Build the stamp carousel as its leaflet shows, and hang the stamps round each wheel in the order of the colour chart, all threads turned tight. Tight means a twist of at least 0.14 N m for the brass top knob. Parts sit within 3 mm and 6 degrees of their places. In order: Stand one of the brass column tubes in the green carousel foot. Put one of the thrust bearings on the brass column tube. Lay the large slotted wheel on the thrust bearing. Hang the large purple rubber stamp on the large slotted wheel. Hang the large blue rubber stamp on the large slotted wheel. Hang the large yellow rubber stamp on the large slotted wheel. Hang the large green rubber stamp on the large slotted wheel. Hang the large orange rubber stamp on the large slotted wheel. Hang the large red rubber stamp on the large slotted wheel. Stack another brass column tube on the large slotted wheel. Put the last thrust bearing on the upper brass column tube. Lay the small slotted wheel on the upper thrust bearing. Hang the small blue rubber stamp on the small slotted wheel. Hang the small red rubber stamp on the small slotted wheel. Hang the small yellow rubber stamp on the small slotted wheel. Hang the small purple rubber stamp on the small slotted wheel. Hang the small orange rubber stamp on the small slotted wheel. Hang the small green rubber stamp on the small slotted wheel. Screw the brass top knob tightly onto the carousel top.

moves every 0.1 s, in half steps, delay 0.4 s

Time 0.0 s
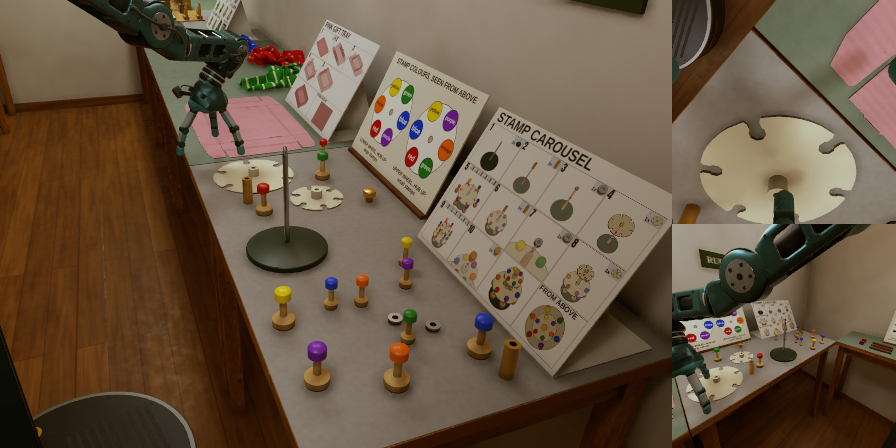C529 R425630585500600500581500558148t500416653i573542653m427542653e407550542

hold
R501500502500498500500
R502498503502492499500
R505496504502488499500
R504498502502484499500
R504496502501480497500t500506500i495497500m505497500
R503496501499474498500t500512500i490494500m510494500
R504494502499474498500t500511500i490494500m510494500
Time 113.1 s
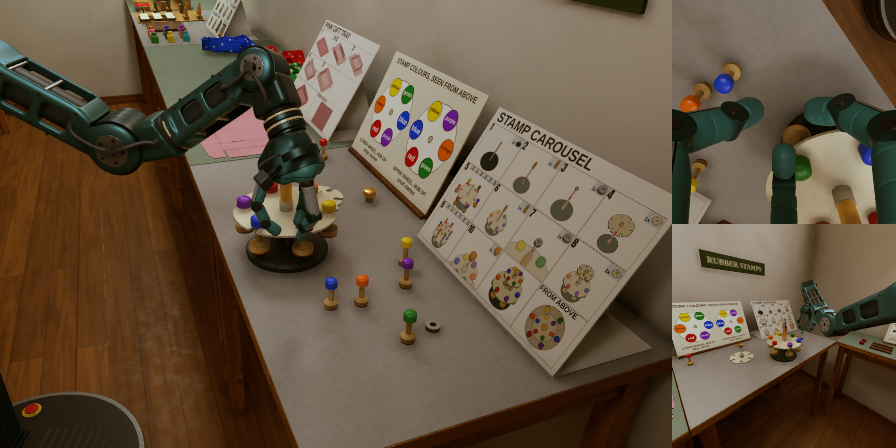C529 R485611443499600501439499579034t500475652i522513652m478513652e416582463

R500510488500504500500
R501502497
hold
hold
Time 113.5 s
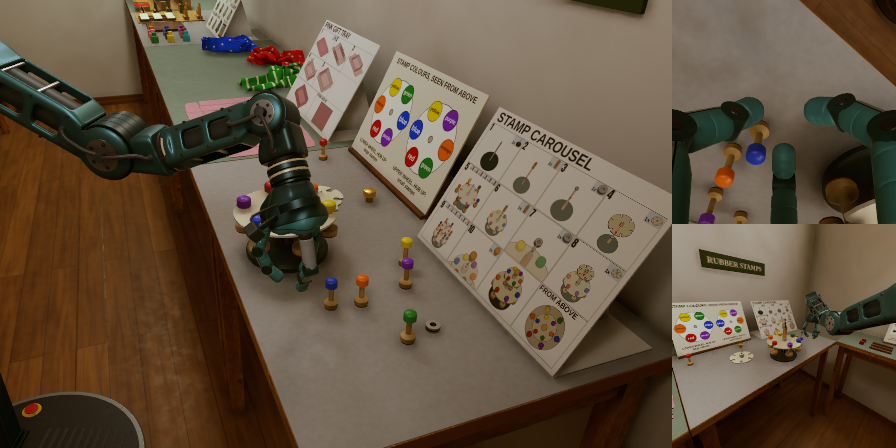C529 R487624431500600501455499589034t500475652i522513652m478513652e416581458

hold
hold
B505500500
B517500500
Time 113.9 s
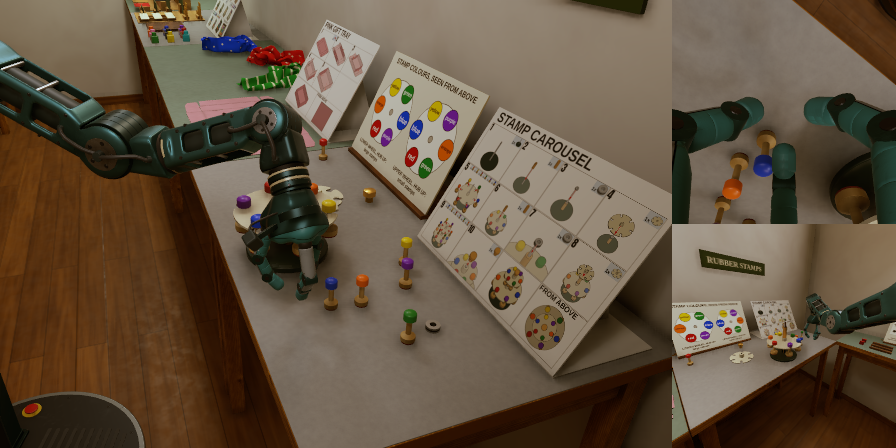C529 R487625429500600501456499590034t500475652i522513652m478513652e416580457

B531500501
B543500501
B553500501
B560500501
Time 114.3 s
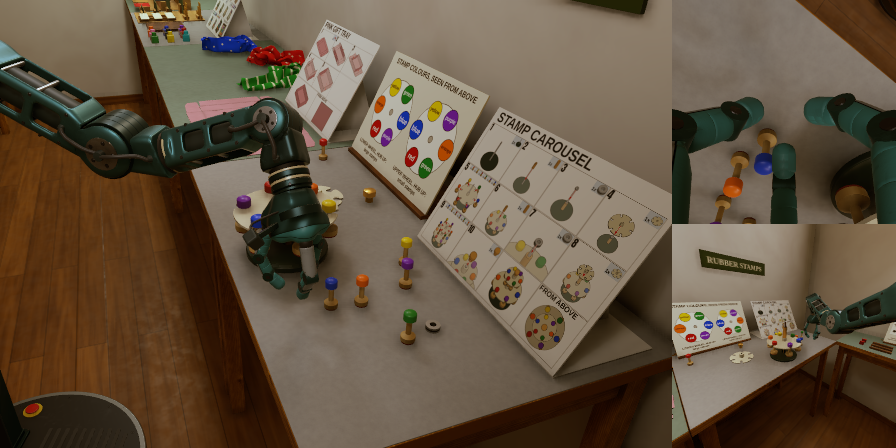C529 R488624429500600501456499590034t500475652i522513652m478513652e416581458

B563500502
B562500502
B558500502
B552500501
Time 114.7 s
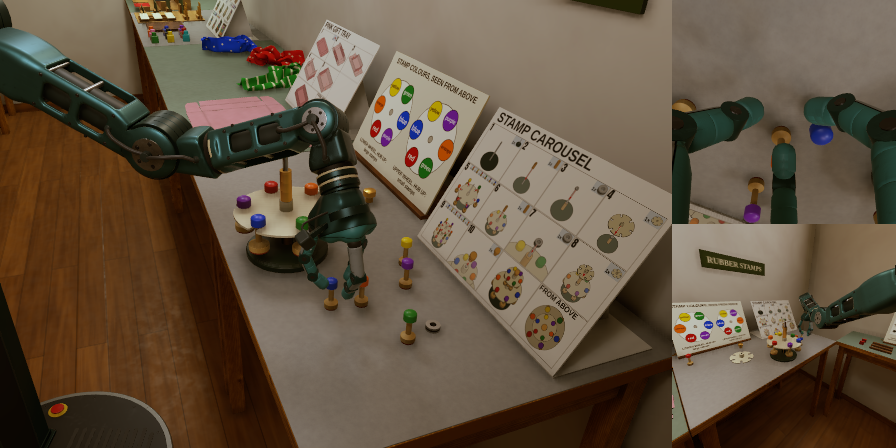C529 R508625430500600501456499590034t500475652i522513652m478513652e433581458

R497498499 B542500501
B529500501
B514500501
hold
